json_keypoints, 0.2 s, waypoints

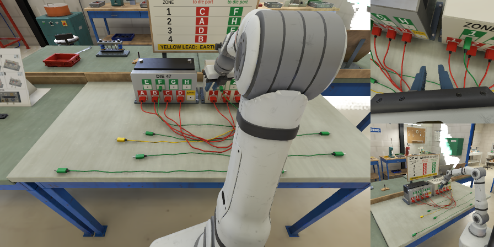R 585 -175 166, 43 8 -90, 1 -100 -8, 25. Base. Camera 3 125 550, 70 -22 -68, -30 -95 0
{"arm": {"points": [534.0, -184.8, 274.0, 584.9, -153.0, 167.6, 585.3, -197.8, 163.9]}, "base": [0.0, 0.0, 0.000]}

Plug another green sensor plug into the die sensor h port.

{"arm": {"points": [524.6, -117.3, 263.8, 564.3, -74.2, 156.8, 577.9, -116.9, 154.0]}, "base": [-0.3, 0.0, 0.000]}
